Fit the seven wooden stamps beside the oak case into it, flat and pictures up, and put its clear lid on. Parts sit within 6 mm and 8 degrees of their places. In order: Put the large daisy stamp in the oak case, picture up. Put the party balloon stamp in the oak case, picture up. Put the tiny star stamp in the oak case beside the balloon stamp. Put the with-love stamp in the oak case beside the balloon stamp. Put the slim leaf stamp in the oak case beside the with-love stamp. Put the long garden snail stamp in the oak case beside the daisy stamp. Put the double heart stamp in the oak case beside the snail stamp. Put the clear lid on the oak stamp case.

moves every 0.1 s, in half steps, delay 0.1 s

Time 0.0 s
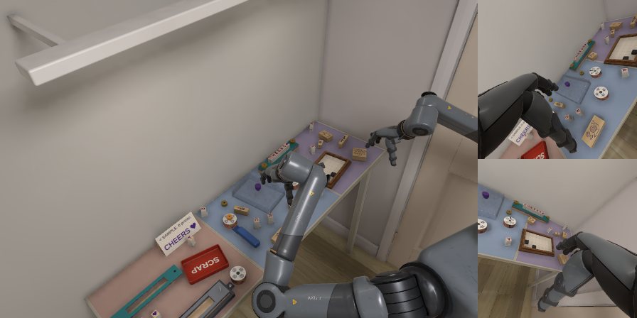C540 R612709486500600500459500591096t517487622i529606624m506607625r482607621e706690453 L519706447499600500541501409096t517513622i529394623m506393625r482393621e507713355

hold
R500496500 L500496500
R500484500e500484500 L500484500e500484500
R500468500e500468500 L500468500e501468498
R501456498e500456500 L501456498e500456500
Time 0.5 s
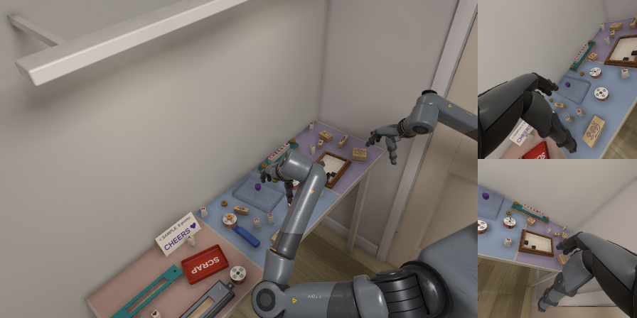C540 R612705486500600500459500591096t517487622i529606624m506607625r482607621e706687453 L519702447499600500541501409096t517513622i529394623m506393625r482393621e507709355

R501448498e499454502 L501448498e498454504
R500450500e497456501 L500450500e499456506
R500458500e500460500 L500458500e499460502
R500466500e500464500 L500464500e501464498
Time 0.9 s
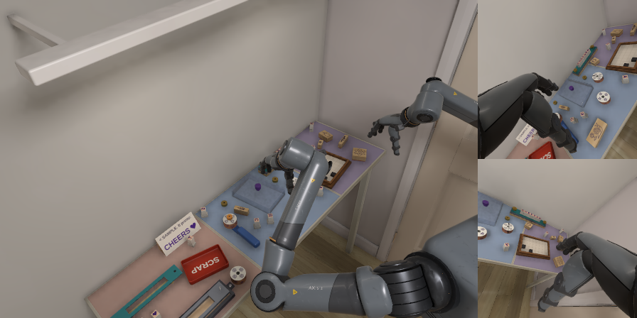C540 R612694486500600500459500591096t517487622i529606624m506607625r482607621e705677453 L519692447499600500541501409096t517513622i529394623m506393625r482393621e507700356

R500462500e500462500 L500462500e501462498
R500458500e500458500 L500460500e500458500
R500458500e500458500 L501458498e500458500
R500458500e500458500 L500458500e500458500
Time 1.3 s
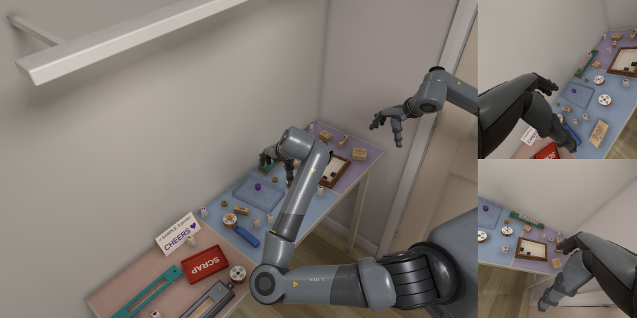C540 R612685486500600500459500591096t517487622i529606624m506607625r482607621e705668453 L519683447499600500541501409096t517513622i529394623m506393625r482393621e507691356

R500464500e501460498 L500464500e501460498
R501476498e504468497 L500476500e501468494
hold
R500498500
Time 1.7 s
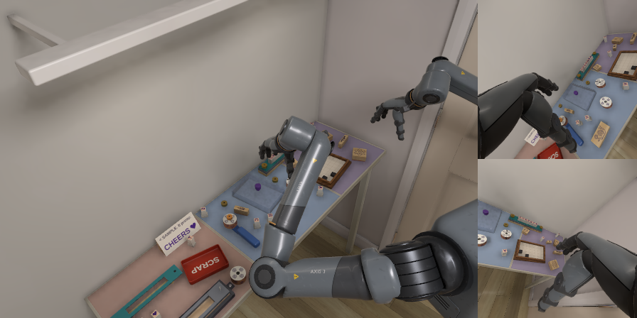C540 R612680486500600500458500591096t517487622i529606623m506607625r482607621e706662453 L519677447499600500541501409096t517513622i529394623m506393625r482393621e507684355

hold
hold
hold
B501500499
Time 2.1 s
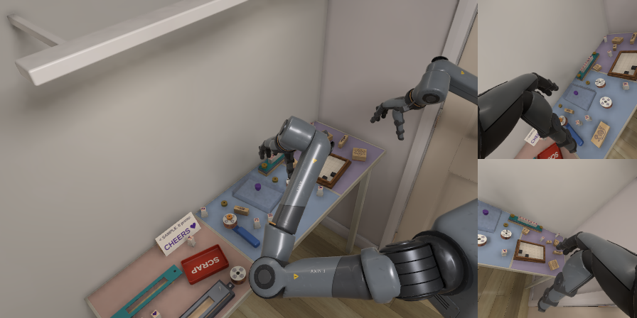C540 R612680486500600500459500591096t517487622i529606623m506607625r482607621e706662453 L519678447499600500541501409096t517513622i529394623m506393625r482393621e507685355

B509500491
B523500477
R500504509 B537499462
L499506517 B547498451
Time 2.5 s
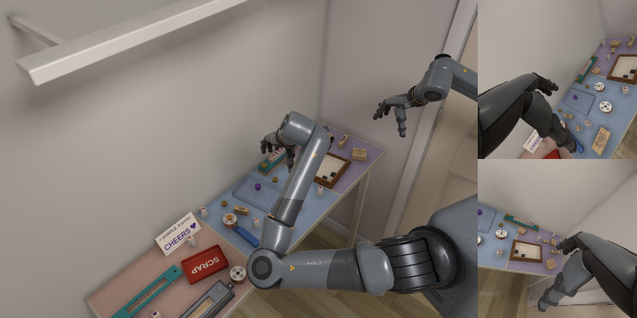C540 R617679493500600501464499593096t517487622i529606623m506607625r482607621e709662457 L522677460499600501535501406096t517513622i529394623m506393625r482393621e504685370

R503508514 B553497446
B555497446
L505498497 B552497450
B544498458
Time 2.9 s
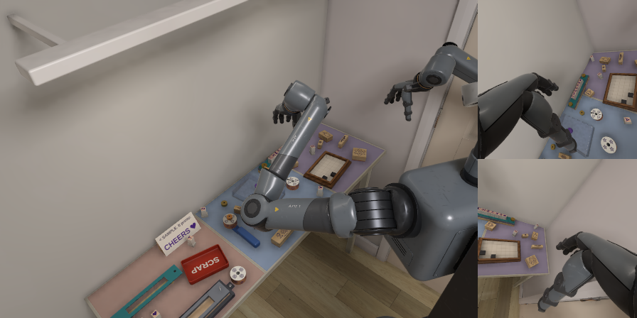C540 R634680518500600499480500598096t517487622i529606623m506607625r482607621e718662464 L535678501499600500519500402096t517513622i529394623m506393625r482393621e502684414

L499496494 B532499470
R497496493 B519499484
R496494491 L496496489 B506500497
B499500510
